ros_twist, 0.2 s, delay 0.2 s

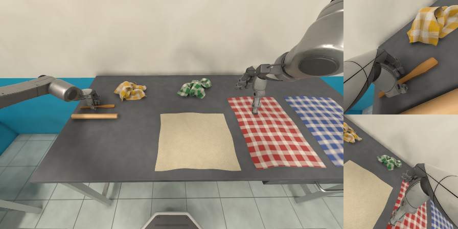R 483 -248 1082, 0 0 -100, 100 0 0, 104, tips 9 -10 133, 25 112 135, 7 113 135, -11 113 131. L 714 448 817, 4 0 -100, -100 -6 -4, 29, tips 15 -29 134, 25 -73 135, 6 -74 135, -11 -74 131. Base. Head 0 48. Camera 134 1 1387, 67 0 -75, 0 -100 0

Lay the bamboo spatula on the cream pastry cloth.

right_twist: {linear: {x: 0.000, y: 0.000, z: 0.000}, angular: {x: 0.00, y: 0.00, z: 0.00}}
right_gripper: {position: 0.104}
right_thumb: {thumb_x: 0.000, thumb_y: 0.000, thumb_z: 0.000}
right_index: {index_x: 0.000, index_y: 0.000, index_z: 0.000}
right_middle: {middle_x: 0.000, middle_y: 0.000, middle_z: 0.000}
right_ring: {ring_x: 0.000, ring_y: 0.000, ring_z: 0.000}
left_twist: {linear: {x: 0.000, y: 0.000, z: 0.000}, angular: {x: 0.00, y: 0.00, z: 0.00}}
left_gripper: {position: 0.030}
left_thumb: {thumb_x: 0.000, thumb_y: 0.000, thumb_z: 0.000}
left_index: {index_x: 0.000, index_y: 0.000, index_z: 0.000}
left_middle: {middle_x: 0.000, middle_y: 0.000, middle_z: 0.000}
left_ring: {ring_x: 0.000, ring_y: 0.000, ring_z: 0.000}
cmd_vel: {linear: {x: 0.000, y: 0.000}, angular: {z: 0.00}}
head: {pan: 0.00, tilt: 0.00}
